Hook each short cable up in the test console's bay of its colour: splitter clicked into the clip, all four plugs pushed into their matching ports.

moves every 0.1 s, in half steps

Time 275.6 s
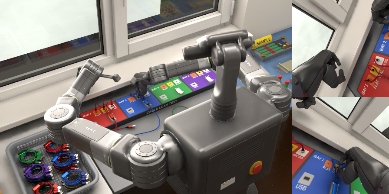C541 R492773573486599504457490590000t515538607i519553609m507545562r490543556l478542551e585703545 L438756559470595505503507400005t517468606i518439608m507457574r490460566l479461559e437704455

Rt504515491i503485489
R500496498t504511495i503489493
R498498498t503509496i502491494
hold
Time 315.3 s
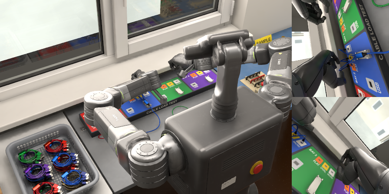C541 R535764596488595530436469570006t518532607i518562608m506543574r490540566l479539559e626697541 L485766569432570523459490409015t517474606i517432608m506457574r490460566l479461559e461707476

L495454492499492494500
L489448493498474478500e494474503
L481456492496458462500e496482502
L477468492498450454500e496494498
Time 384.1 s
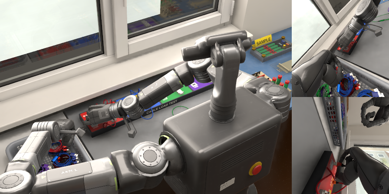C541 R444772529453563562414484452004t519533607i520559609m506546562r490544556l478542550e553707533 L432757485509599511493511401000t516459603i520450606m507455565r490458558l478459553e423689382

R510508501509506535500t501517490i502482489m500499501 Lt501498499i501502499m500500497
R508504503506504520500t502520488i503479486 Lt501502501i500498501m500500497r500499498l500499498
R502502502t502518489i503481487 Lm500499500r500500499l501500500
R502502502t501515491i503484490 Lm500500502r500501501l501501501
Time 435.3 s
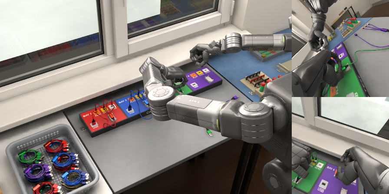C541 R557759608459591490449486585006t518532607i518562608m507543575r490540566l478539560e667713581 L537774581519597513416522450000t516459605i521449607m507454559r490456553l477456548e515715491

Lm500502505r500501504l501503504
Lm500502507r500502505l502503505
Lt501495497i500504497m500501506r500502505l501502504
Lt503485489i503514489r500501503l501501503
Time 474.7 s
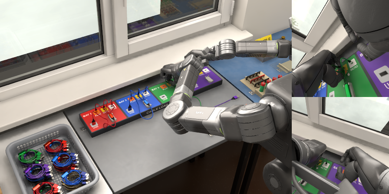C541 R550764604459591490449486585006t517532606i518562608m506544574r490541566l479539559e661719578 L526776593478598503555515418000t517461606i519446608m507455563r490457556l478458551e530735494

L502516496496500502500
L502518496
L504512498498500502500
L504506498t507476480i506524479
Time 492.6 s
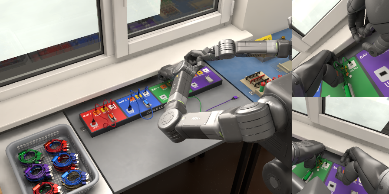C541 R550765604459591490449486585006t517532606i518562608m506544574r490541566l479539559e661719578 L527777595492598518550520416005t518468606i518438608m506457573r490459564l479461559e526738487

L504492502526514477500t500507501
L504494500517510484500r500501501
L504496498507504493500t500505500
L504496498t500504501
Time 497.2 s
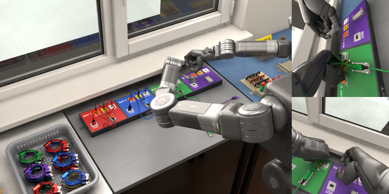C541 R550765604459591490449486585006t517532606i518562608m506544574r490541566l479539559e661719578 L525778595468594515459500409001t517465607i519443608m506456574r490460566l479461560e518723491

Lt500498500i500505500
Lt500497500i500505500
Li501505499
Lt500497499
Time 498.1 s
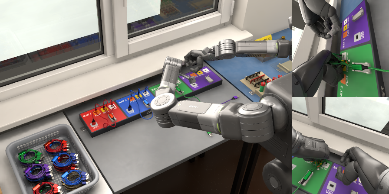C541 R550765604459591490449486585006t517532606i518562608m506544574r490541566l479539559e661719578 L525778595468594515459500409000t517460608i519449608m506456574r490460566l479461560e518723491

hold
L500496500t501493498
L498488500500502500500t501496497i500503498m500500499l500500499
L498476498500504500500m500500497r500500498l500500498e492484501
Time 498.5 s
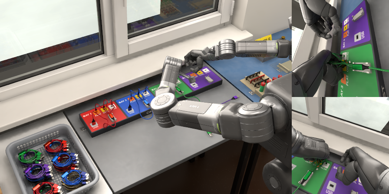C541 R550765604459591490449486585006t517532606i518562608m506544574r490541566l479539559e661719578 L525777595468594515459500409000t517458608i519448609m506456574r490460566l479461559e518722491

L496468498500506500500i501504497r500500497l501500497e490480499
L496466496500508500500m500500497r500500497e490482499
L494468497500510500500i501504498m500500497r500500497l501499498e492486497
L491470493502510500500r500499498e489486495
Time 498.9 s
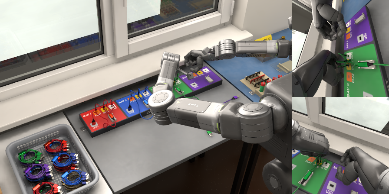C541 R550765604459591490449486585006t517532606i518562608m506544574r490541566l479539559e661719578 L524771595469594516454500411000t517458607i519449608m506456570r490460563l479461556e516719490

L491472489500514500500l500499499
L493474487500514500500m500500499r500499499l500500499
L497482490500510500500
L500490496
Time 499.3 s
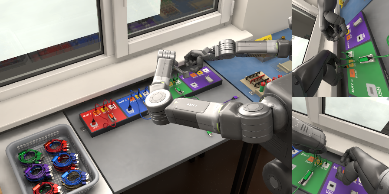C541 R550765604459591490449486585006t517532606i518562608m506544574r490541566l479539559e661719578 L522767593470593519446500416000t517459607i520449608m506456568r490459561l479460555e513716488

hold
hold
hold
L499496494
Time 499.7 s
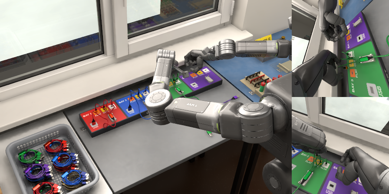C541 R550765604459591490449486585006t517532606i518562608m506544574r490541566l479539559e661719578 L522767593470593519446500416000t517459607i520449608m506456568r490459561l479460555e513716488

L499494490
L499494486
L499494488
L501498492
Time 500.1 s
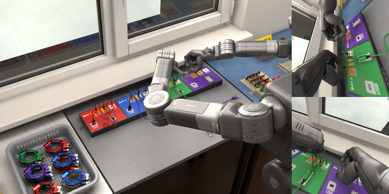C541 R550765604459591490449486585006t517532606i518562608m506544574r490541566l479539559e661719578 L522766591470593520446500416000t517459607i520449608m506456568r490459561l479460555e512716486

L502502496
L502504498
L502506498
hold
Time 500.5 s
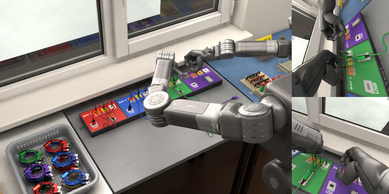C541 R550765604459591490449486585006t517532606i518562608m506544574r490541566l479539559e661719578 L522767591470593519446501416000t517459607i520449608m506456568r490459561l479460555e512717486

hold
hold
hold
hold
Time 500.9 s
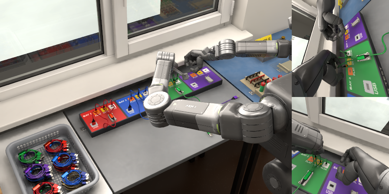C541 R550765604459591490449486585006t517532606i518562608m506544574r490541566l479539559e661719578 L522768591470594519446500416000t517459607i520449608m506456568r490459561l479460555e512717486

hold
hold
hold
hold
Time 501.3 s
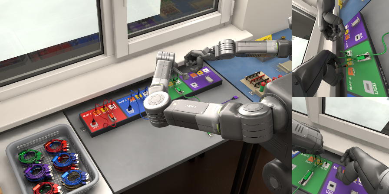C541 R550765604459591490449486585006t517532606i518562608m506544574r490541566l479539559e661719578 L522768591470594519446500416000t517459607i520449608m506456568r490459561l479460555e512717486

hold
hold
hold
L502498500
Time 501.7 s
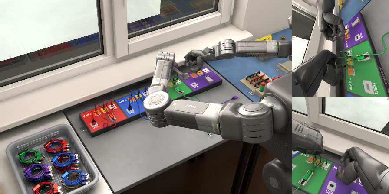C541 R550765604459591490449486585006t517532606i518562608m506544574r490541566l479539559e661719578 L522768591470594519446500416000t517459607i520449608m506456568r490459561l479460555e512717486

L504498502t501498498i500501498m500500501
L506500501t501505500i499493500m500500502r500500502l500500502
Lt500512500i498487500m500501504l500501504
L504500500t500513501i498486500m500501504l500501504
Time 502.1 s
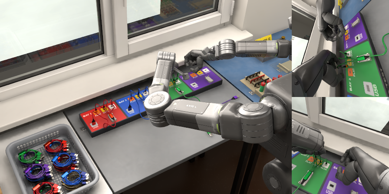C541 R550765604459591490449486585006t517532606i518562608m506544574r490541566l479539559e661719578 L523768592470594519446500416000t517463607i519443608m506456570r490459562l479460557e512717486

L504498500r500500502
L504498500t500504499m500500502
L502496500i500499500m500499502r500500502
L502488500m500499501
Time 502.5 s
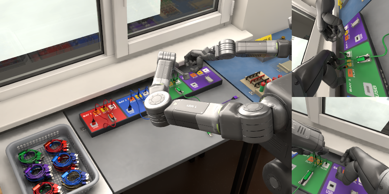C541 R550765604459591490449486585006t517532606i518562608m506544574r490541566l479539559e661719578 L523768592470594519446500416012t517472606i517433608m506457574r490459564l479461559e513717486

L502478498r500501502
L502470498
L500470498
L502472498
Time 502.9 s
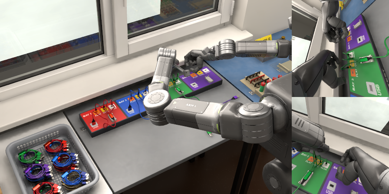C541 R550765604459591490449486585006t517532606i518562608m506544574r490541566l479539559e661719578 L523763592470593519446501416013t517472606i517433608m506456574r491460566l479461559e512715486

L502474498
L502482498
hold
hold
hold
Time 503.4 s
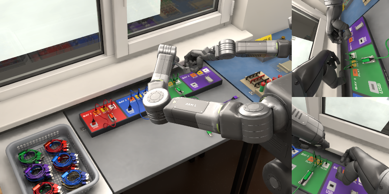C541 R550765604459591490449486585006t517532606i518562608m506544574r490541566l479539559e661719578 L523760592470594519446500416013t517472606i517433608m506456574r491460566l479461559e511714486

L496498498505488486500t500495500i500505500
L489500495507474471500t500498500i500503499m500500499r500500499
L481502492510464459500i500502500m500500501r499500500
L481502492512460453500t500502500i500501500m500500501
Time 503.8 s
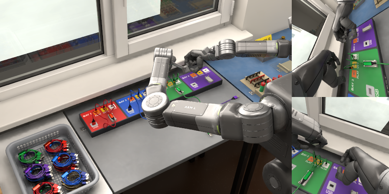C541 R550765604459591490449486585006t517532606i518562608m506544574r490541566l479539559e661719578 L521761591484597520461512409009t517470606i518436607m506456574r490460566l479461559e510717483

L481504492513456449500t500500499i500502499m500500499r500499498l500500499
L481504490513456449500t500498500i500502500m499500500r500499500l500500501
L481506490513456449500t500498500i500502499m500500499r500500499l500500499e496528462
L481508490513456449500t500499501i500501501m500500501r500500501l500500501e498528462
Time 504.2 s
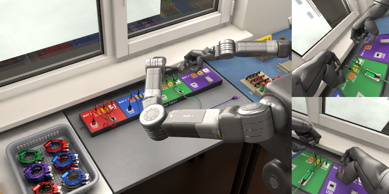C541 R550765604459591490449486585006t517532606i518562608m506544574r490541566l479539559e661719578 L518762590513595528499529404007t517469606i518438607m506457574r490460565l478461559e509723475

L485512491513456449500i500501500
L489516493513456451500t500499499i500502499m500500498r500500499l501500499
L498526496512460455500t501500500i500501500m500499500r500500501l501500500
L506536499510466461500t500499500m500500501
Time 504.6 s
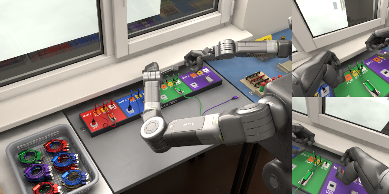C541 R550765604459591490449486585006t517532606i518562608m506544574r490541566l479539559e661719578 L516765589534583544538530413006t517468606i518439607m506457573r490460565l479461559e511731468

L517544508506480475500i500499501r500500501
L525542514m500500501
L528530515500498500500
L527518514
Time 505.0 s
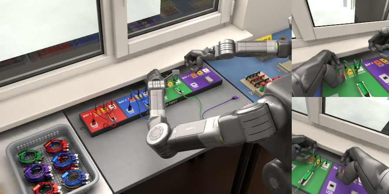C541 R550765604459591490449486585006t517532606i518562608m506544574r490541566l479539559e661719578 L520774592539578549549527417006t517468606i518438608m506457574r490460566l479461560e516738469

L525508514
L523506512
L517502506
hold
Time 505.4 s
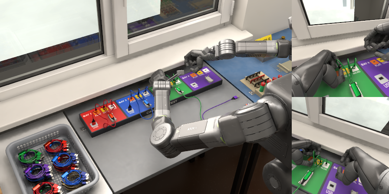C541 R550765604459591490449486585006t517532606i518562608m506544574r490541566l479539559e661719578 L525776594538578549549527417006t517468606i518438608m506456574r490460566l479461560e519741472

hold
hold
L502498498t500495500i500505500
hold
L502498496i500505500
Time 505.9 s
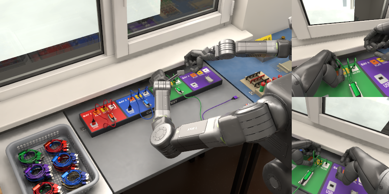C541 R550765604459591490449486585006t517532606i518562608m506544574r490541566l479539559e661719578 L525776594538578549549527417001t517464606i518441608m506456574r490460566l479461560e519741472

L504498496t501500500i501506500
L504500496t500502499i500502498m500500499
L504500496t501500498i501502497m500500497r500500497l500500498
Lt500499498i500501498
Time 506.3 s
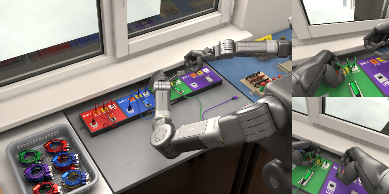C541 R550765604459591490449486585006t517532606i518562608m506544574r490541566l479539559e661719578 L525776593538578549549528417000t518465606i519444607m506456573r490460566l479461559e519741471

Lt500497499i500503499m500500497r500500497l501500497
Li500503500m500500497r500500497l501500497
Lm500500497r500500497
Lm500500497r500500497l500500498
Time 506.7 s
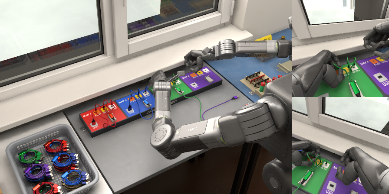C541 R550765604459591490449486585006t517532606i518562608m506544574r490541566l479539559e661719578 L525776593538578549549528417000t517464605i519446607m507456569r490460562l479461556e519741471

Lt500497499i500502499m500500497l500499498
Lm500500497r500499498
L500494498494498503500t501494497i501505497
L498486496487494509500t502489495i502510495l500499499
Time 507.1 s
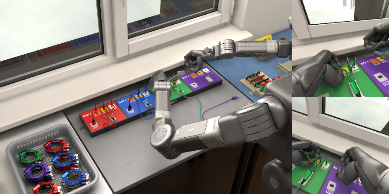C541 R550765604459591490449486585006t517532606i518562608m506544574r490541566l479539559e661719578 L525776593538579548549527417000t517463605i519446607m507456566r490459559l479460554e519741471

L495484494477490514500t502487493i502512493m500499498r499499498l500499499
L491490491468484519500l500499498
L487496491464482521500t502486492i502512492m500499498
L487498491464482521500t502485491i502514491r500499498
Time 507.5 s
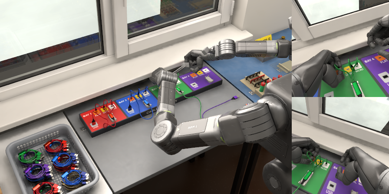C541 R550765604459591490449486585006t517532606i518562608m506544574r490541566l479539559e661719578 L522775591523591534555516418000t517463606i520447607m507455564r490459557l478459552e520739476

L489502491473488517500t503485492m500500499l500499499
L495506494487494509500t503483490i502515489r500499499
L500510496494498505500t503486492i502513491m500500499r500499499
Li503513491
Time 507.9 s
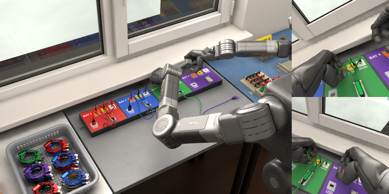C541 R550765604459591490449486585006t517532606i518562608m506544574r490541566l479539559e661719578 L520777590514596523559511420000t517463606i520447608m507455563r490458556l478458551e521738480

hold
hold
L502496500
L502492500t504483490i503515489
